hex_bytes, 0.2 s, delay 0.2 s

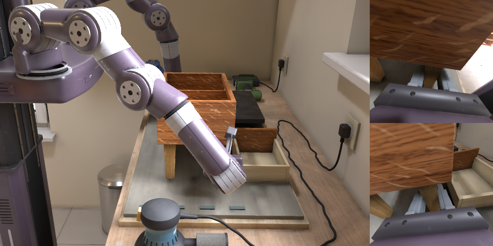R 100 494 914, 1 32 95, 100 -1 -1, 32. L -34 497 1149, -1 30 -96, -100 1 1, 33. Base. Camera 589, 0 39 92, 100 -1 0

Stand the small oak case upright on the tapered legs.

7C97FB80D8068087F8FD27DB80A814800800800C19800800800
